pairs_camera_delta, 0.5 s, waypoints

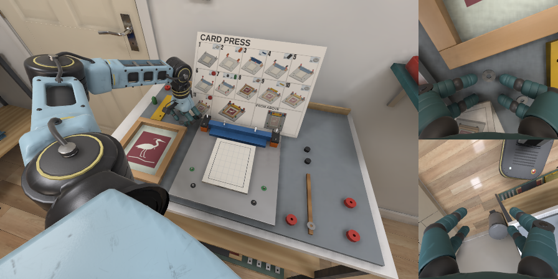R 429 337 215, 0 64 77, -77 -49 41, 70, tips 19 -43 131, 19 43 131, -19 43 131, -19 -43 131. L -97 -73 753, 0 64 77, -80 -46 38, 29, tips 19 23 109, 19 -23 109, -19 -23 109, -19 23 109. Base. Head 47 50. Camera 535, 0 -64 -77

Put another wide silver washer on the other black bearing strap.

R: position x=+0 y=+0 z=+0 grip=-1 thumb thumb_x=+0 thumb_y=+0 thumb_z=+0 index index_x=+0 index_y=+0 index_z=+0 middle middle_x=+0 middle_y=+0 middle_z=+0 ring ring_x=+0 ring_y=+0 ring_z=+0 | L: position x=-1 y=+1 z=+1 rotation rx=+0.0 ry=+0.0 rz=+0.1 grip=-19 thumb thumb_x=+0 thumb_y=-10 thumb_z=+0 index index_x=+0 index_y=+8 index_z=+0 middle middle_x=+0 middle_y=+8 middle_z=+0 ring ring_x=+0 ring_y=-10 ring_z=+0
